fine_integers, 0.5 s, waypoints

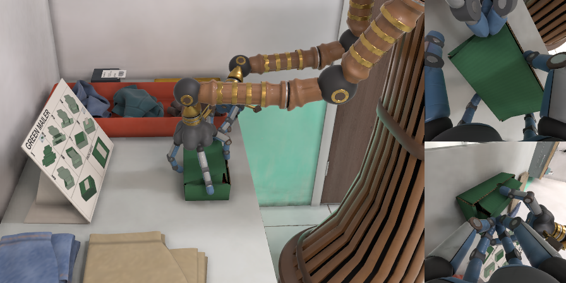R 564 -90 113, 42 74 -53, 66 15 73, 0, tips 0 -8 179, 11 1 180, 1 10 181, -10 1 181. L 621 9 69, -14 -16 -98, -98 -12 16, 133, tips 0 89 176, 133 0 167, 0 -64 179, -134 0 167. Base. Camera 760 1318 976, -11 -84 -53, -99 12 2
56423,-8963,11307,-13594,-23793,-15229,0,0,-788,17919,1107,67,18019,61,1013,18067,-1018,126,18064,62077,937,6857,22052,-19267,-92,13339,0,8861,17590,13326,12,16722,28,-6437,17881,-13382,-10,16747,0,0,0

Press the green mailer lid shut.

56359,-8998,11152,-13586,-23812,-15195,0,0,600,17058,-1164,-44,16614,27,-1383,16551,1365,-13,16614,62115,926,6915,22062,-19190,-142,17385,0,10375,17874,14343,12,16001,-39,-9458,17905,-14474,-11,15894,13,-7,-2
